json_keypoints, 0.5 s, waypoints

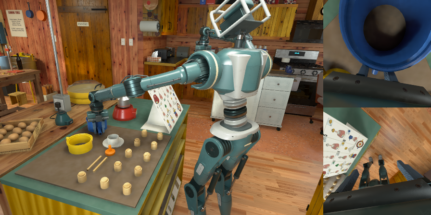R 396 -131 376, 0 0 -100, 0 -100 0, 110. L 419 612 29, 0 0 -100, -16 -99 0, 34. Base. Camera -599 882 566, 77 -53 -36, -56 -83 3
{"right": {"points": [395.6, -130.7, 495.8, 395.5, -65.7, 375.8, 395.5, -195.7, 375.8]}, "left": {"points": [418.6, 612.5, 148.8, 414.2, 585.4, 28.9, 422.9, 638.8, 28.7]}, "base": [0.0, 0.0, 0.000]}

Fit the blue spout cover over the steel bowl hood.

{"right": {"points": [395.5, -130.7, 495.8, 395.5, -65.7, 375.8, 395.5, -195.7, 375.8]}, "left": {"points": [418.4, 612.8, 149.6, 416.7, 601.9, 29.6, 420.1, 622.9, 29.5]}, "base": [-0.1, 0.0, 0.000]}
